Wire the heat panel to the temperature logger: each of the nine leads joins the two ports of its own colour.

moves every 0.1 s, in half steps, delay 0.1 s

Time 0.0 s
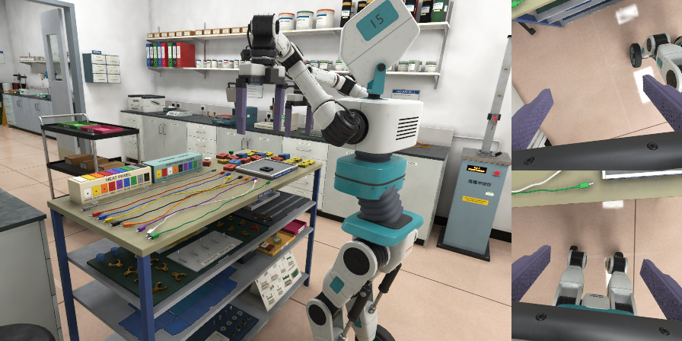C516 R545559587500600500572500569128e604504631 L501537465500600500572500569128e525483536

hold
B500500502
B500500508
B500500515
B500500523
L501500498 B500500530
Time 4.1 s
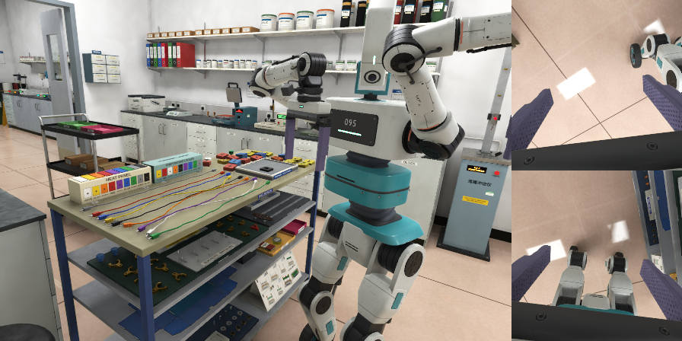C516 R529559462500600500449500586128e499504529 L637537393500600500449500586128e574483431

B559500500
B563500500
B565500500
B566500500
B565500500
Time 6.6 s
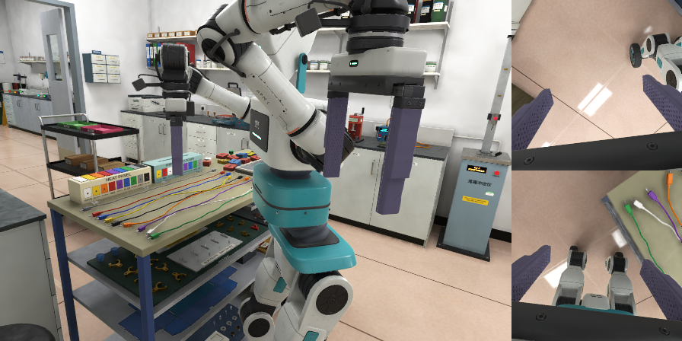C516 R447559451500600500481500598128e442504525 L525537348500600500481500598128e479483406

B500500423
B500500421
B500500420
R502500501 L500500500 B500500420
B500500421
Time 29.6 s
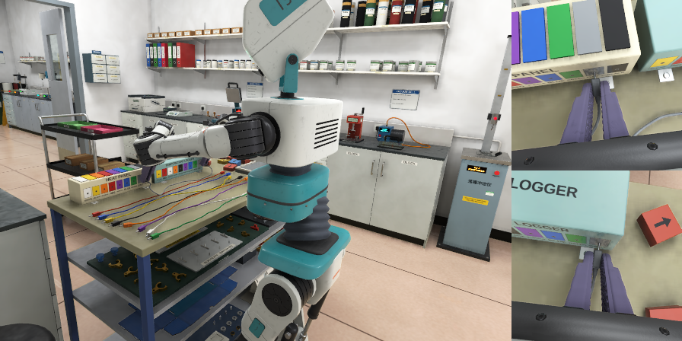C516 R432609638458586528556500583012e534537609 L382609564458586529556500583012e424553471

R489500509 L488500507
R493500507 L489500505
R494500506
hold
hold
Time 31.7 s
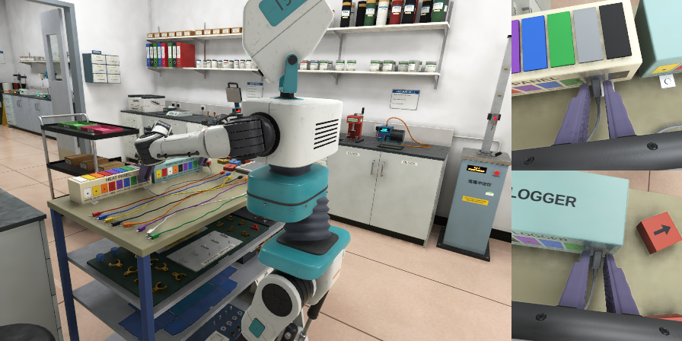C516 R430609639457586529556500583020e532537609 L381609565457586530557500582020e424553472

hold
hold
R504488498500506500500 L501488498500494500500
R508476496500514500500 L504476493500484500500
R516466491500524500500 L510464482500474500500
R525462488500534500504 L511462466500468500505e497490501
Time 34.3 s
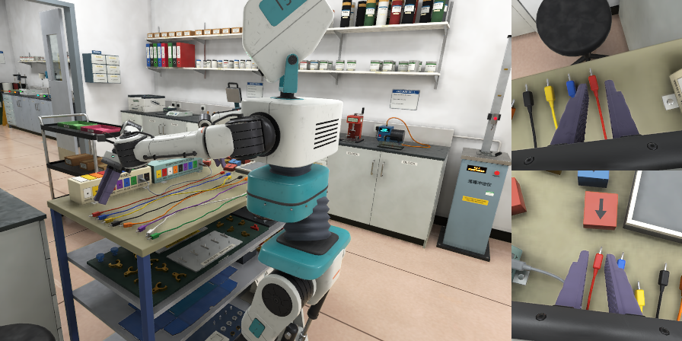C516 R458609631526587543586500448024e514537599 L366610496470587460420500560025e417551455

R504504498500508500500 L498502492500492500500
hold
hold
hold
R499508502e497494498 L499506502
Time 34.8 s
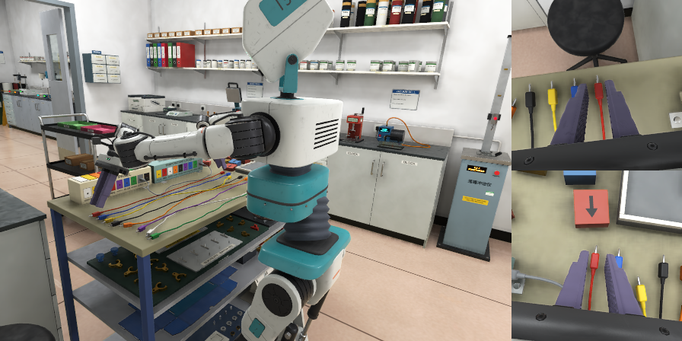C516 R459610630528587541583500444024e513538599 L366610494473587458417500555025e417551455

R499516504e495498497 L499516502
R498526503e493510496 L499528502
R500534500e495522497 L498534499
R500530500e497520498 L500530500502502501500
R499520502e501510498 L500520500
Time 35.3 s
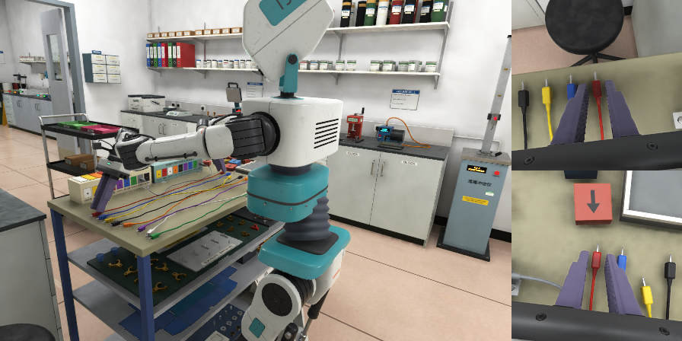C516 R458617631528587541583500444024e512541598 L366617495473587458417500556025e418554455

hold
R500504500 L500504500
hold
R500504500500500500476 L500504500498500499475
hold
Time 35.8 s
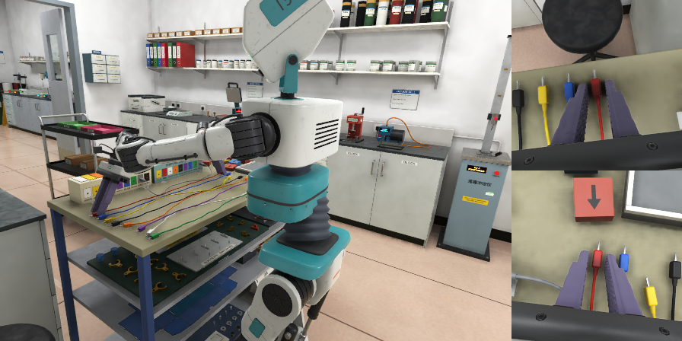C516 R458618631528586542583500444024e512541598 L366618495472587459417500556025e418555456

L500504500500500500500
hold
hold
hold
hold
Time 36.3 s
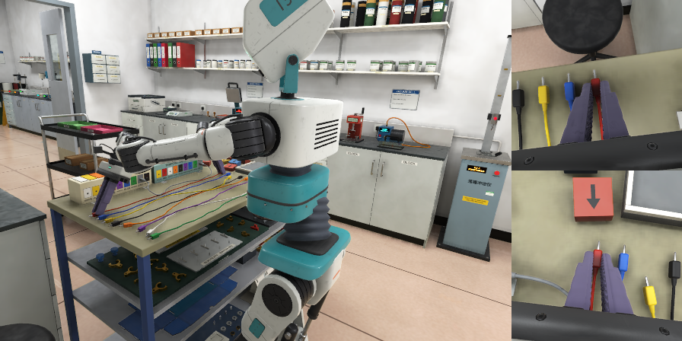C516 R458618631528586542583500444012e512541598 L366618495472587459417500556012e418555456

hold
R499492502500494500500 L498492499500506500500
R497478501500486500500 L499478502500514500500
R492456494500476500500 L500456507500524500500
R483444486500466500500 L501444513500532500500
R470442477498464499500 L501442520500536500500
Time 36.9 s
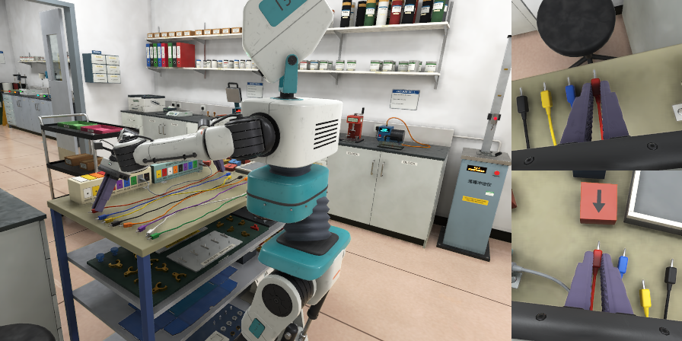C516 R457611630522586545590500456012e516536601 L366611496466587463426499567012e416551450

R459448468498464499500 L500446529498538499500
R452464460500462500500 L500462536498538499500
R448480460500462500500e490482490 L501480537500536500500
R448492460500464500500e486484488 L503492538500536500500
R446498459500462500500 L502498540500538500500
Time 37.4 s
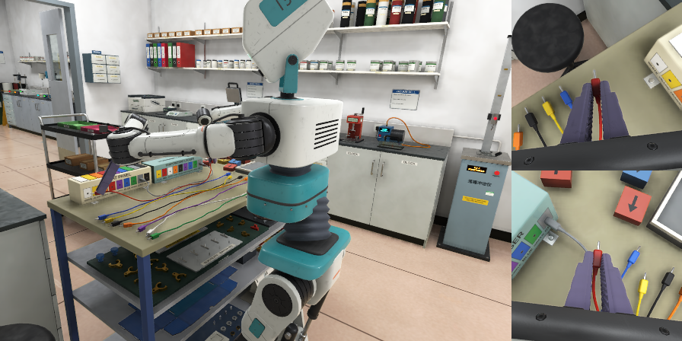C516 R445601620505586550600500491012e514530599 L366601505455586477455500589012e415546447

R449502458500462500500 L502500540501538498500
R449502458499462502500 L502500540503538499500
R448500460499462502500 L501500537502538501500
R447500457500462500500 L501500537500538500500e500508493
R447500457502464501500 L502500540500538500500
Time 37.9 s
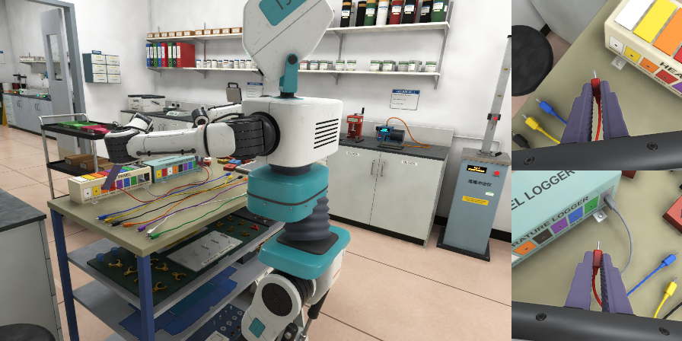C516 R430601609486587548596500528012e510530596 L367600515450586495490500600012e415547445

R448500460501464503500 L503502538500536500500
R449500458499462502500e488498489 L503502538500536500500
R449500458500462500500e486494485 L503500538502538501500
R448498460500462500500 L500500539502538501500
R446502461500462500500 L500500539500538500500
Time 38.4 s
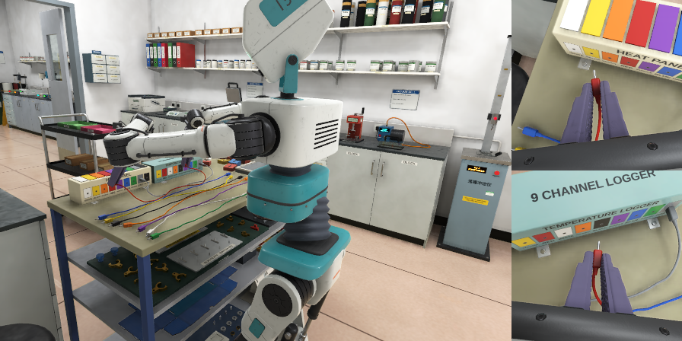C516 R415601597470586541580500560012e506530592 L367601526451586514526500596012e415548444

R451510465499464502500 L499508538500536500500
R457520471499466502500 L498520532500534500500
R466530482500472500500 L496532524500528500500
R478536490500482500500 L494536515502518501500
R488528497501490503500 L497530508502508501500
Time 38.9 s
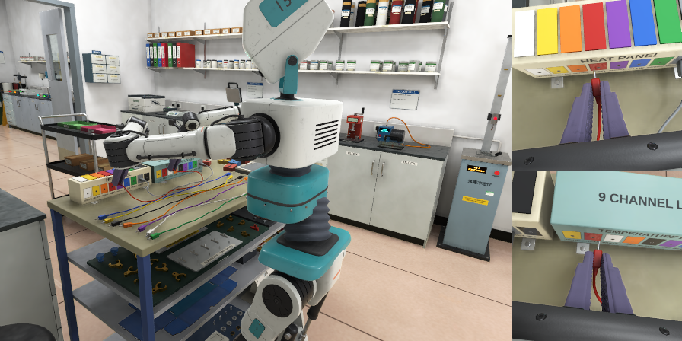C516 R404606590459587529558500581012e503536589 L367606535458586527554500584012e415550444

R496518499 L499518502500502500500
R500508500500500500500 L500508500
R502504501
hold
L500500500
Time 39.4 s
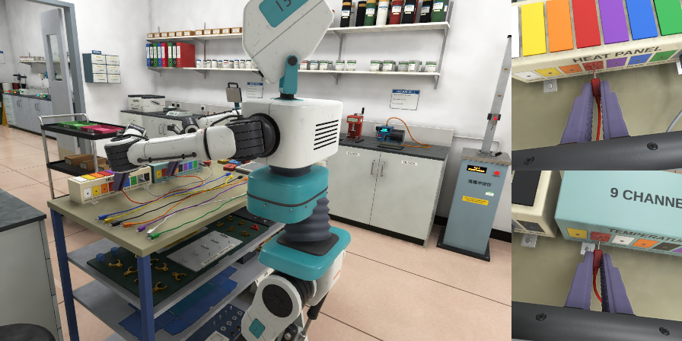C516 R403610589458586528556500583012e503538589 L366609536458586529556500583012e415551444

R500500500 L499500502
R496500502 L496500502
R492500504 L495500504
R488500507 L490500508
R486500510 L485500512
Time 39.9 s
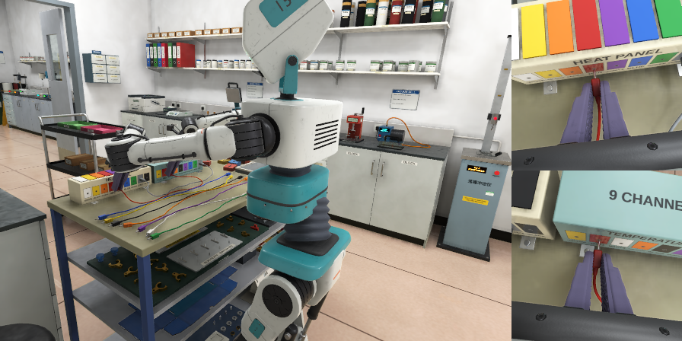C516 R401610590458586528556500583012e502538588 L365610537458586529556500583012e415551446

R484500513 L482500512
R481500514 L481500511
R485500512502500501500 L483500510502500504500
R487502508502500504500 L484500509
R490502508504500505500 L488500507504500505500
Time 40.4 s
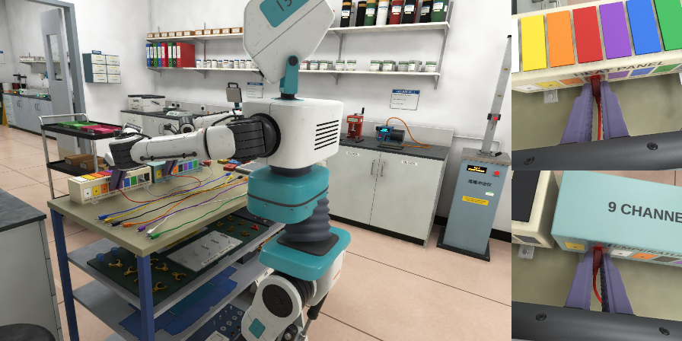C516 R399609592458586528556500583012e500539586 L362609538458586528556500583012e416551449

R490502508504500505500e502494501 L488500507506500506500
hold
R490502508502500504500
hold
L487500508
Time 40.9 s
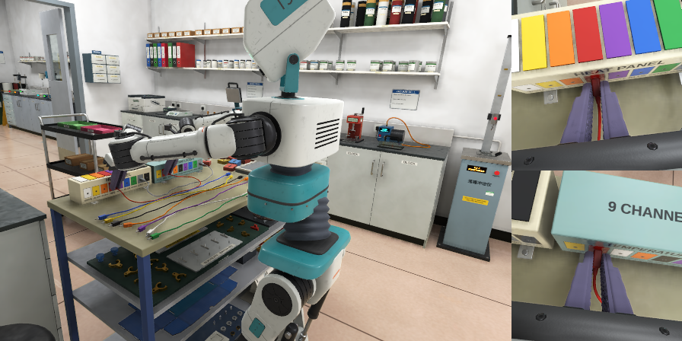C516 R399610592457585529556500583012e500538586 L362610538458586529556500583012e416551448

hold
R490502508502500504510 L490500508502500504510
R495500504501500503508 L495500504502500501508
R500500500500500500500 L499500502
L500500500502500501500
hold
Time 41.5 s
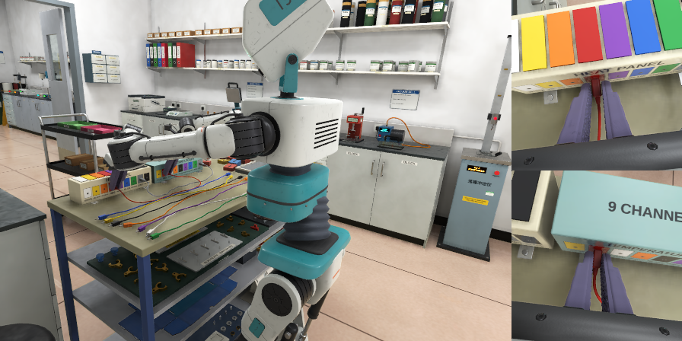C516 R399610592457586529556500583012e500538587 L362609539458586529557500582020e416551448

hold
hold
hold
hold
R504490498500506500500 L504488498500492500500
R509478497500514500500 L506476494500484500500
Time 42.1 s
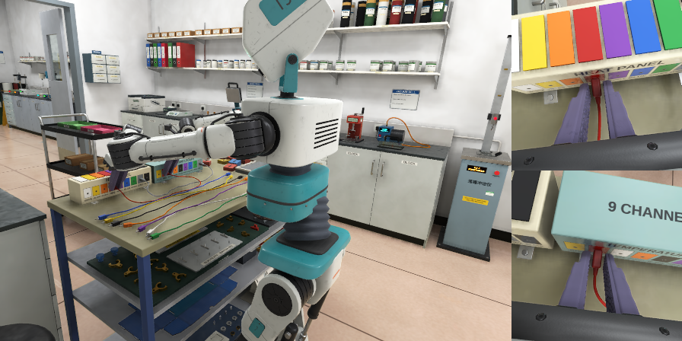C516 R399609592457585530557500582020e500538587 L362609538457586529556500583020e416550447

R521464497500524500500 L512464486500476500500
R537460503498534499505 L518462473498468499505
R554470510498538499500 L521470461498464499500
R565484518500538500500e517478518 L521486454500462500500
R568496524500538500500e518482520 L516496451500462500500
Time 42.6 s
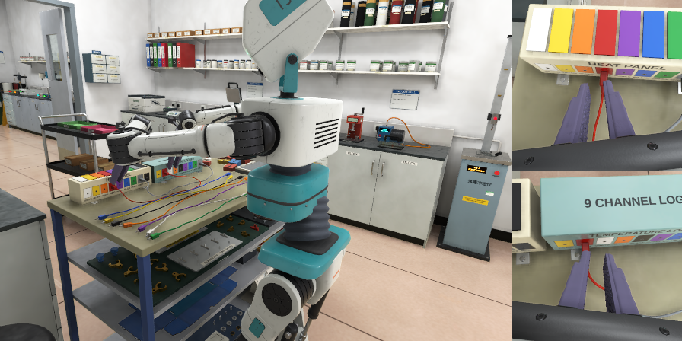C516 R409601593467586540577500563020e502532589 L367601531451586516531500595020e415547446

R566500530498538499500e523486520 L512498450499462497500
R566500535499538497500e519494518 L508500452499462497500
R563500535499538497500e516500516 L508500457498462499500
R560502536498538499500e514500515 L506502458500462500500
R560502536498538499500e520496516 L508502457500462500500
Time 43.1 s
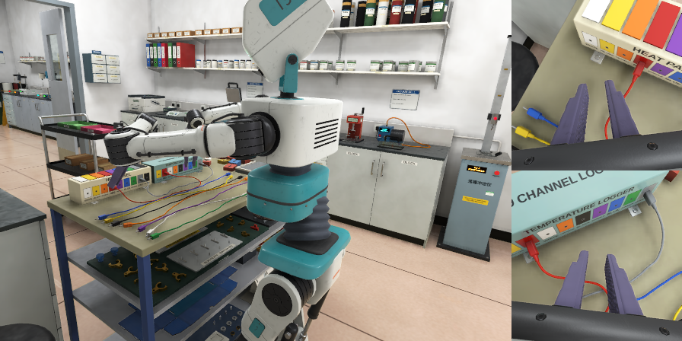C516 R427601602484586549595500531025e508530594 L370600518449586498494499600025e415547445

R559500538500536500500 L506500456498462499500
R560500536500538500500 L506502456498462499500
R560504536498538499500 L506504456500462500500
R559508535499538497500 L506508456500462500500
R560514536501538498500 L506514456499462497500e500500500
